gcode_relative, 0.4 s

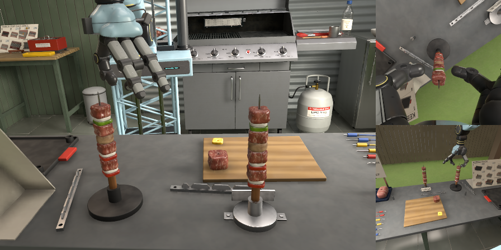R 782 44 1094, 0 0 -100, 77 64 0, 50, tips 0 -38 159, 30 124 157, 0 35 161, -30 125 157. Base. Camera 1487 181 1278, -92 1 -38, 3 100 -5

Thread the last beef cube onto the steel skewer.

G91 G1 X-45.2 Y36.3 Z63.1 A0.0 B0.0 C0.2 S50.4
